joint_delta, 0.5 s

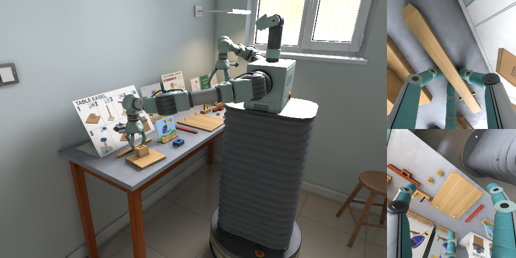R joints 100 55 -75 126 -120 132 115, 375 -254 1043, 0 0 -100, 0 100 0, 142, tips 0 -82 147, 71 41 147, -71 41 147. L joints 78 40 -92 63 -122 92 -9, 598 349 794, 1 0 -100, 100 -8 1, 30, tips 0 25 146, 19 -12 145, -18 -12 146. Torso joints 329. Base. Camera -232 1272 1405, 43 -82 -39, -88 -47 1

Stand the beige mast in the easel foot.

R501501501502501500501500 L511527507538502499505485t500496499i498502499m502504499 B500500500
